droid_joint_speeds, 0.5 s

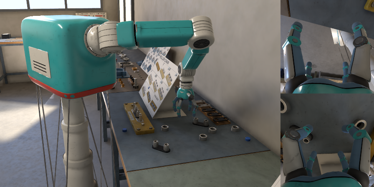R joints 81 63 -112 102 87 -50 -45, 421 -329 82, -1 -1 -100, -16 99 -1, 86, tips 0 -49 123, 49 0 123, 0 50 123, -49 0 123. L joints 68 62 -85 129 -106 74 22, 323 228 142, -1 0 -100, 50 -87 -1, 126, tips 0 73 123, 73 0 123, 0 -73 123, -73 0 123. Torso joints 588. Base. Camera -523 -1038 597, 64 69 -34, 74 -68 -1

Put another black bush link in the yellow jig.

[-0.18, -0.21, 0.14, -0.83, 0.44, -0.06, -1.10, 0.32, 0.000, 0.000, 0.000, 0.000, 0.000, 0.000, 0.000, 0.000, 0.000, 0.000, 0.000, 0.000, 0.00, 0.00, 0.00, 0.00, 0.00, 0.00, 0.00, 0.00, 0.000, 0.000, 0.000, 0.000, 0.000, 0.000, 0.000, 0.000, 0.000, 0.000, 0.000, 0.000, -0.001, 0.000, 0.000, 0.000]
